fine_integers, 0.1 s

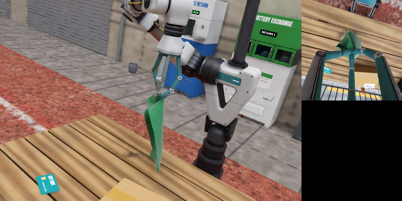R 497 -78 281, 0 0 -100, 27 96 0, 1, tips 0 -8 198, 6 3 200, -6 3 200. Base. Camera 1228 371 589, -78 -52 -36, -60 78 17
49706,-7764,28146,4212,31132,49,111,0,-768,19850,633,265,20003,-560,295,19994,0,0,0

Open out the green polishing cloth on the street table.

49703,-7761,28154,4214,31132,46,1037,0,456,19405,-1287,-721,19133,1368,-712,19116,-2,-12,0
